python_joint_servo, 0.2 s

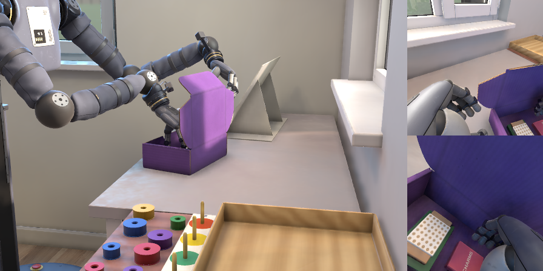R joints 42 10 -64 90 5 -91 75, 547 -6 46, 1 0 -100, 97 -25 1, 61, tips 15 9 124, 21 85 126, 4 84 126, -12 85 122, -27 86 110. L joints 35 23 -3 81 63 -82 4, 617 214 178, -16 -60 -79, -97 26 -1, 28, tips 15 -25 124, 21 -68 125, 4 -68 125, -12 -69 122, -28 -71 109. Torso joints 721. Base. Camera 922 -1394 436, -21 95 -24, 98 22 0
right.servo_j([0.728, 0.179, -1.123, 1.573, 0.093, -1.588, 1.317])
right.gripper.move(0.061)
right.move_thumb(0.015, 0.009, 0.124)
right.move_index(0.021, 0.085, 0.126)
right.move_middle(0.004, 0.084, 0.126)
right.move_ring(-0.012, 0.085, 0.122)
right.move_little(-0.027, 0.086, 0.110)
left.servo_j([0.614, 0.408, -0.053, 1.411, 1.105, -1.437, 0.068])
left.gripper.move(0.028)
left.move_thumb(0.015, -0.025, 0.124)
left.move_index(0.021, -0.068, 0.125)
left.move_middle(0.004, -0.068, 0.125)
left.move_ring(-0.012, -0.069, 0.122)
left.move_little(-0.028, -0.071, 0.109)
torso.move(0.721)
base.move(0.000, 0.000, 0.000)

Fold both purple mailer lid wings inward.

right.servo_j([0.730, 0.252, -1.056, 1.745, 0.149, -1.656, 1.305])
right.gripper.move(0.051)
right.move_thumb(0.015, 0.013, 0.124)
right.move_index(0.021, 0.081, 0.126)
right.move_middle(0.004, 0.079, 0.126)
right.move_ring(-0.012, 0.080, 0.122)
right.move_little(-0.027, 0.081, 0.109)
left.servo_j([0.615, 0.408, -0.054, 1.414, 1.103, -1.438, 0.072])
left.move_index(0.021, -0.069, 0.125)
left.move_middle(0.004, -0.069, 0.125)
